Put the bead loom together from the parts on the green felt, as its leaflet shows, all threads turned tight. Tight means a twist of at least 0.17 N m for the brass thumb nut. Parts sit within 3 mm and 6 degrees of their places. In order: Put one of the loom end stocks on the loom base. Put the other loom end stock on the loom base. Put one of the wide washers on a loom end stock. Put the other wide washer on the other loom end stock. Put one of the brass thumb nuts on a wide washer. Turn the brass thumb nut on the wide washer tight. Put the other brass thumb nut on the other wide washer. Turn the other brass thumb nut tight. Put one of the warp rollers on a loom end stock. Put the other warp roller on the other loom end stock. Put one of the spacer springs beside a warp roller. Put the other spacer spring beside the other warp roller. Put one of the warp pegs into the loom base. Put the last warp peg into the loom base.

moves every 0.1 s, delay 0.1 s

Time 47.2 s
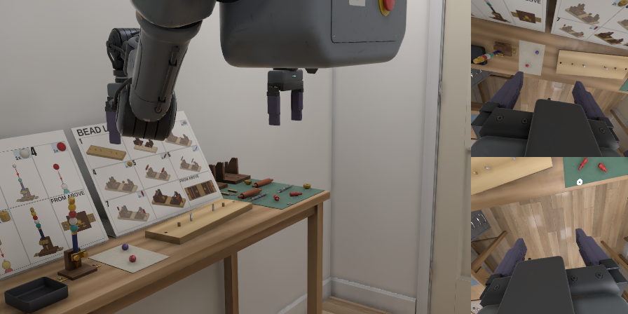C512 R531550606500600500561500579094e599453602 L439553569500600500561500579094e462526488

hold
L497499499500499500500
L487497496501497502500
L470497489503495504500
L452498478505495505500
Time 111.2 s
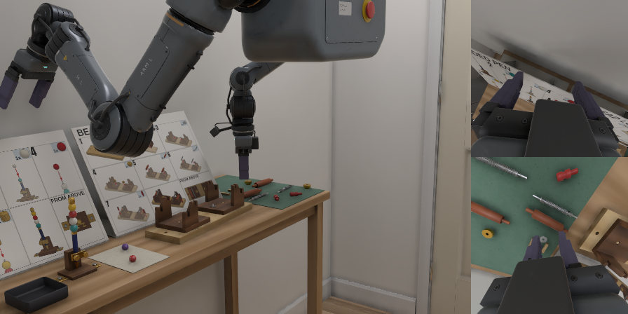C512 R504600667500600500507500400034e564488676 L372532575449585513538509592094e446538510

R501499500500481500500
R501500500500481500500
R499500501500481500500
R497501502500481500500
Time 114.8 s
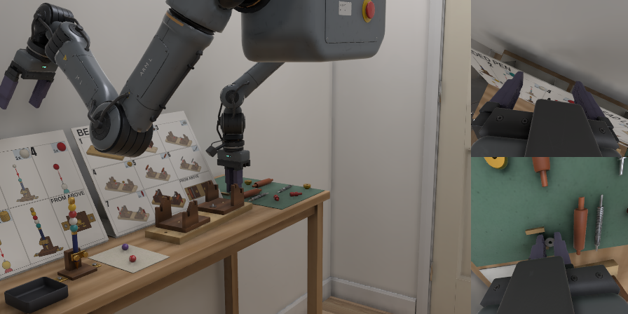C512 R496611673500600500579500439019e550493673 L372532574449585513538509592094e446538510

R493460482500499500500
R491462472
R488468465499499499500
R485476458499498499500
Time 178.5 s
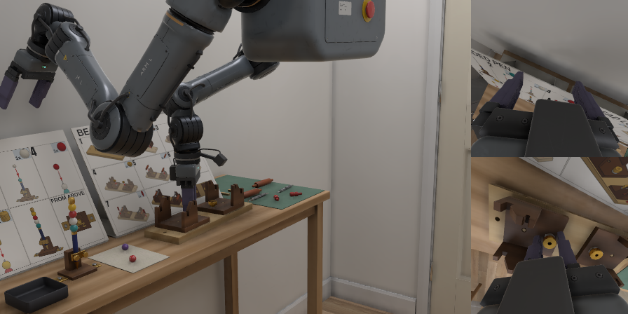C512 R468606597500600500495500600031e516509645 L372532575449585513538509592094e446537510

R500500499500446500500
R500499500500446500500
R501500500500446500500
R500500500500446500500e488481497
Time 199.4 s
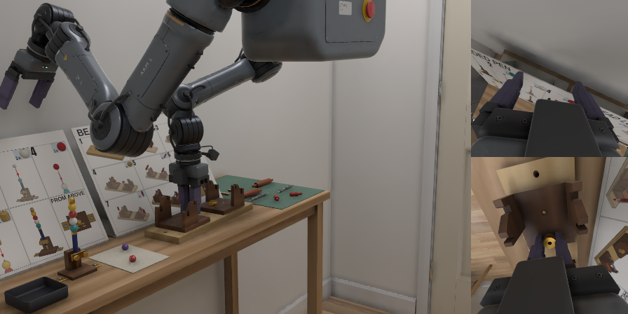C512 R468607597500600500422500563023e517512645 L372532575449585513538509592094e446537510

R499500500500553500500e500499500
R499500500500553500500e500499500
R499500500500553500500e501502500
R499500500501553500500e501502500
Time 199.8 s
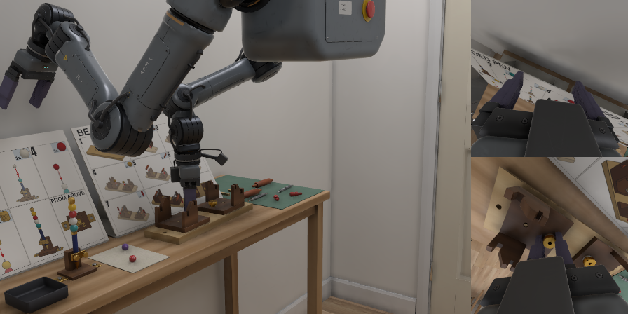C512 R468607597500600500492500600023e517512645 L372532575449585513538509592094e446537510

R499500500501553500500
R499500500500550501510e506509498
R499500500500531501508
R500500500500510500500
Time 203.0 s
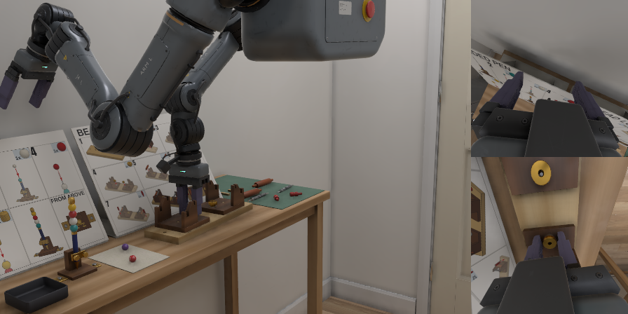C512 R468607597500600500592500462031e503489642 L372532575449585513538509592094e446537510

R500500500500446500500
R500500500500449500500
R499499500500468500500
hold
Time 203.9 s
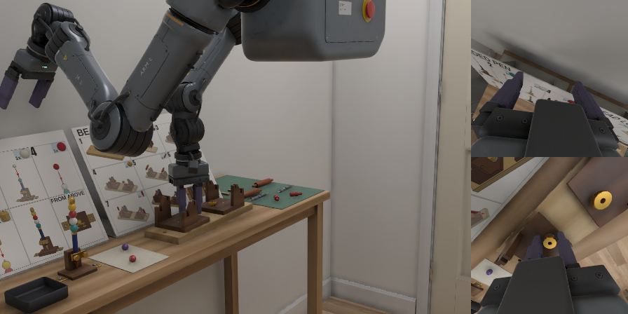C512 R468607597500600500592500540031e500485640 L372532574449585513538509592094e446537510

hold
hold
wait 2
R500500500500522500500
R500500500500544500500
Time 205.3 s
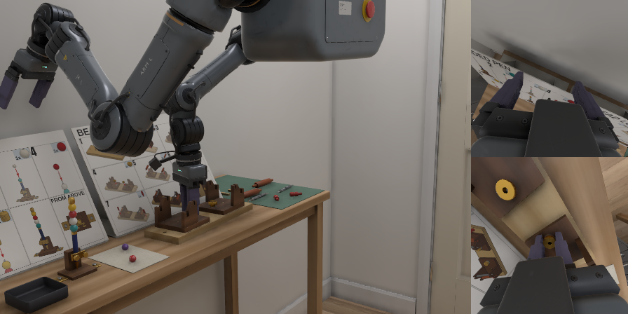C512 R468607597500600500545500411023e510500645 L372532575449585513538509592094e446537510

R500500499500551501500
R500500500500551501500
R500500500500551500500
R499500500500551500500
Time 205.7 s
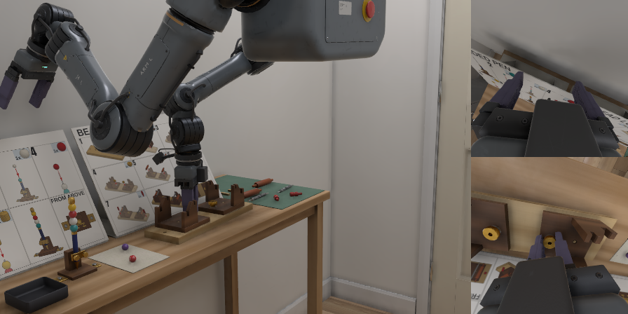C512 R469607597500600500469500405023e514508645 L372532574449585513538509592094e446537510

R499500500500552500500
R499500500500552500500e503504499
R500500500500551500500e500500500
R500500500500551500500e500500501
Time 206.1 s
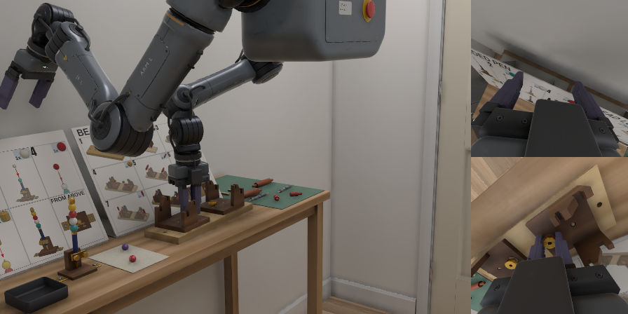C512 R468607597500600500411500455023e517512645 L372532574449585513538509592094e446537510

R500500500500551501500e499499501
R499500500500551501500e500500500
R500500500500552500500e501501500
R500500500500552500500e501502499
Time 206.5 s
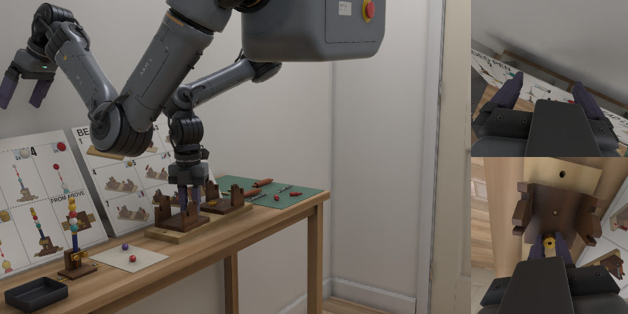C512 R468607597500600500408500540023e517513645 L372532575449585513538509592094e446537510

R500500500500551500500e499499500
R500500500500551500500e501501500
R500500500500551500500e500500500
R500500500500552500500e500500500
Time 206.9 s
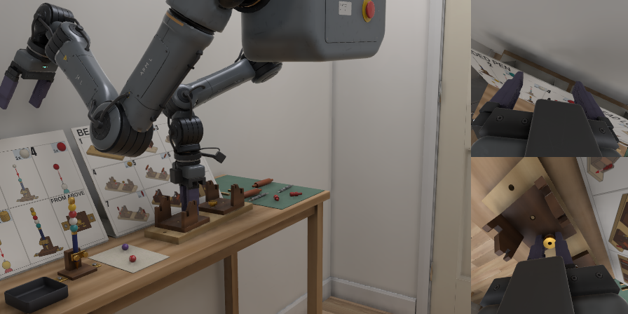C512 R468607597500600500455500589023e518513645 L372532575449585513538509592094e446537510

R500500500500552500500e500500500
R500500500500551500500
R500500500500551500500e506510497
R500500500500548500510
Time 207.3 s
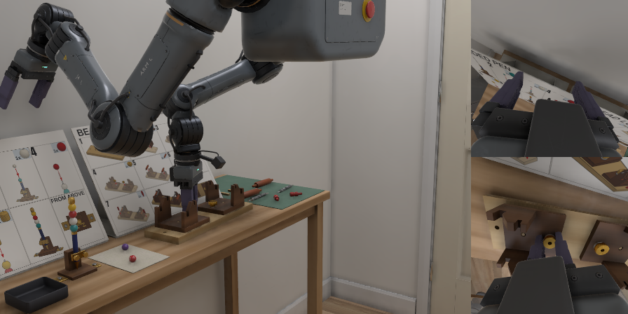C512 R468607597500600500531500595023e518514645 L372532575449585513538509592094e446537510

R500500500500530500508
hold
hold
R500500500500500500500
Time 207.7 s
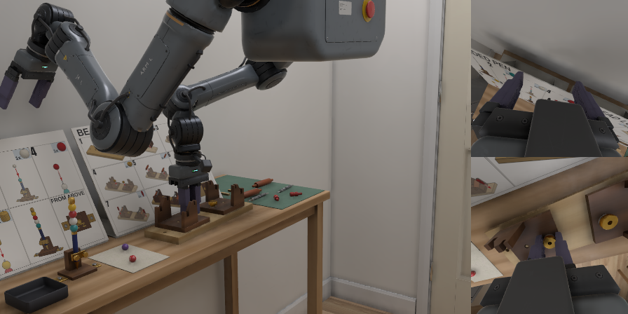C512 R468607597500600500570500571026e520517644 L372532575449585513538509592094e446537510

hold
R500500500500496500500
R500500500500477500500
R500500500500456500500e491487503
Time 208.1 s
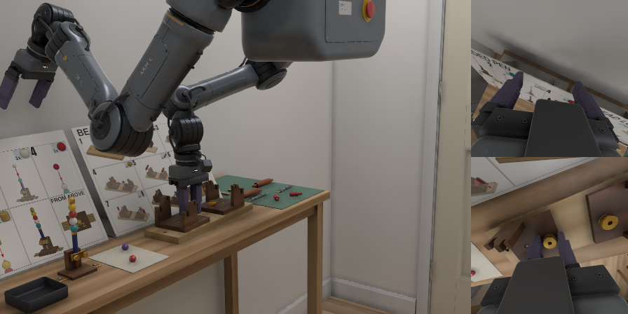C512 R468607597500600500565500576031e520516644 L372532575449585513538509592094e446537510

R499500500500447500500
R499500500500446500500
R500500499500446500500
R501499499500446500500e489483502
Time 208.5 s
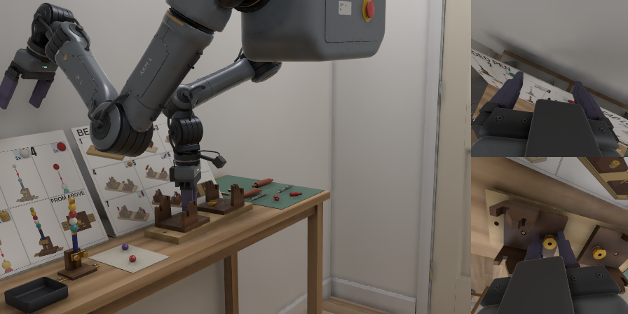C512 R468607597500600500502500600031e517511645 L372532575449585513538509592094e446537510

R500499500500445500500
R500500500500445500500
R501500500500446500500
R500500500500446500500e488482498
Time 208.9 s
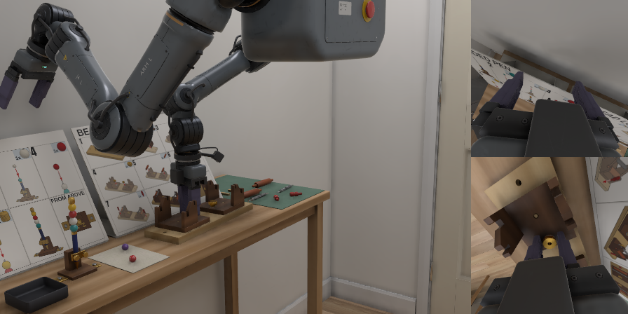C512 R468607597500600500427500569031e512504645 L372532575449585513538509592094e446537510

R500500500500446500500
R500500500500446500500
R500500500500446500500e488481495
R500499500500446500500
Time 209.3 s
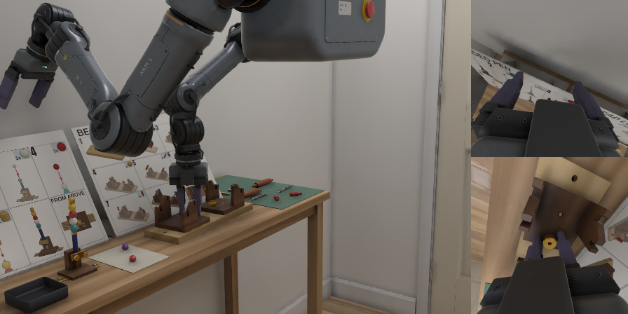C512 R468607597500600500400500493031e507497645 L372532575449585513538509592094e446537510

R500499500500446500500
R501500500500445499500e494492496
R500500500500445499500e499500499
R500500500500446500500e499498500
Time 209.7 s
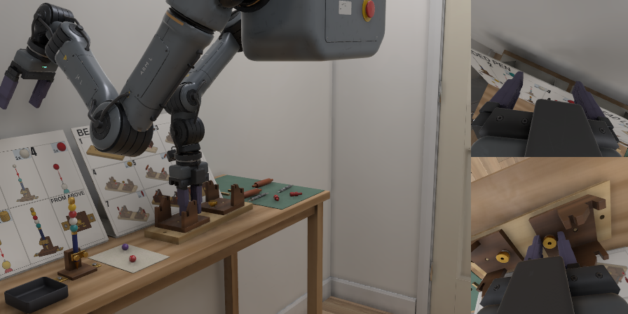C512 R468607597500600500447500415031e503491642 L372532574449585513538509592094e446537510

R500500501500446500500e499496500
R500500500500446500500e501499501
R500500500500446500500e502501502
R500500501500446500500e500501500
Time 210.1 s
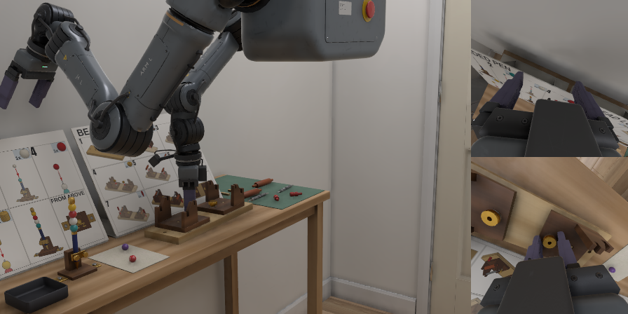C512 R468607597500600500517500401031e503490642 L372532575449585513538509592094e446537510

R500500501500446500500e500500500
R500500500499445500500e501501501
R500500500500445499500e501501501
R500500500500446500500e499500499
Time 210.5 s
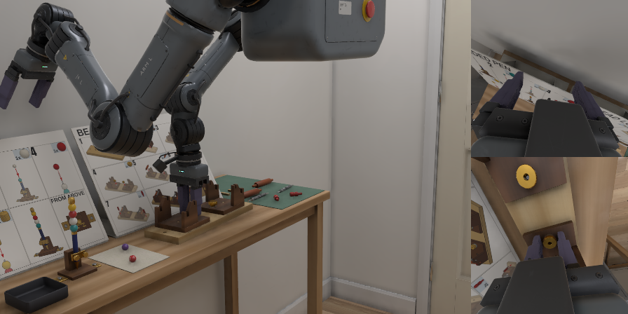C512 R468607597500600500584500446031e503490642 L372532575449585513538509592094e446537510

R499500499500446500500e499498499
R499500500500450500500
R500500501500469500500
R500500500500489500500
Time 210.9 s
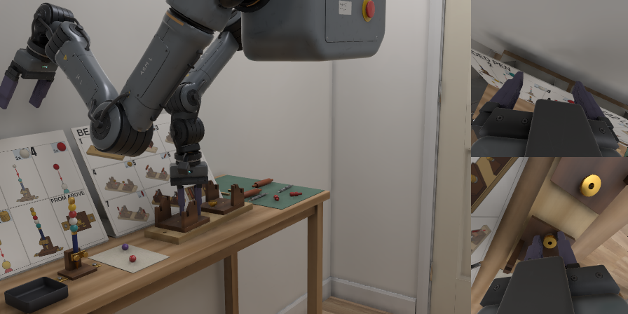C512 R468607597500600500597500523031e502489641 L372532575449585513538509592094e446537510

hold
R500500500500500500469
hold
hold
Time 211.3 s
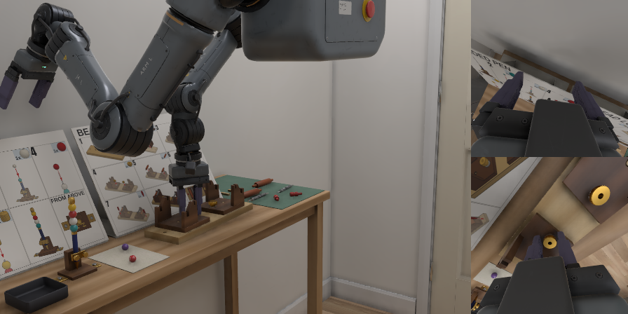C512 R468607597500600500594500533031e501488641 L372532574449585513538509592094e446537510

hold
hold
hold
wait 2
R500500500500521500500
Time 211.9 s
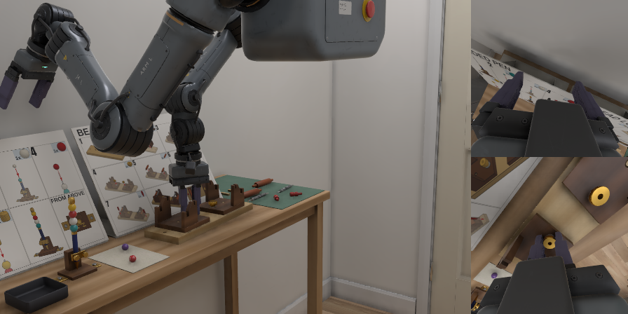C512 R468607597500600500595500533023e501488641 L372532575449585513538509592094e446537510

R500500500500543500500
R500500500500550500500
R500500499500550500500
R500500499499550500500
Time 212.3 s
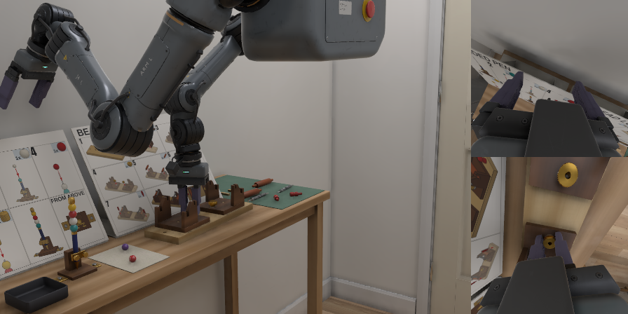C512 R468607597500600501596500473023e505493643 L372532574449585513538509592094e446537510

R500500499499549501500
R500500499500549500500
R500500499500550500500
R500500500500550500500
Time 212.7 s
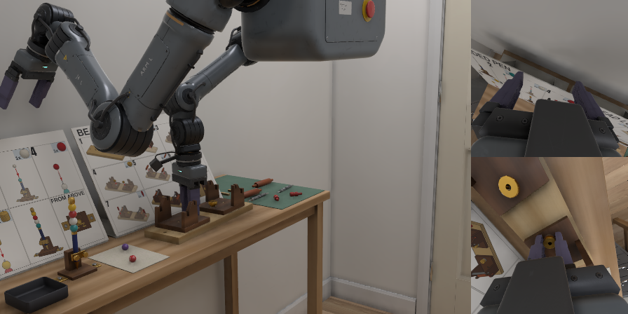C512 R469607597500600500551500414022e510500645 L372532575449585513538509592094e446537510

R499500500500550500500
R499500500500550500500
R499500500500550501500
R500500499500550501500
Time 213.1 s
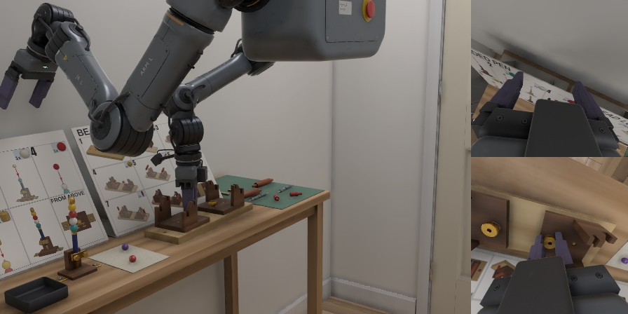C512 R468607597500600500477500403022e514507645 L372532574449585513538509592094e446537510

R500500499500550500500
R500500500500549500500e503506499
R499500500500549500500e501502500
R499500500500550500500e500501500
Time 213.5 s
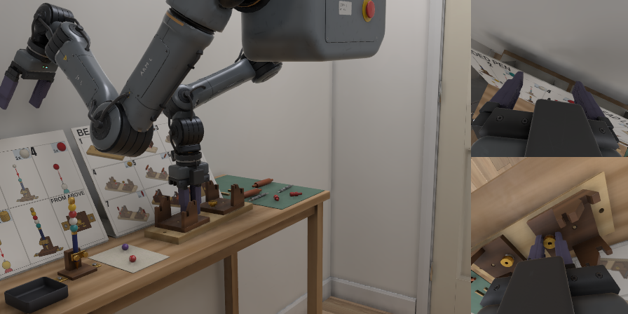C512 R468607597500600500417500445022e517512645 L372532574449585513538509592094e446537510

R499500500500550500500e501501499
R500500500500550500500e500500500
R500500500500550500500e500501500
R500500500500551500500e499499500
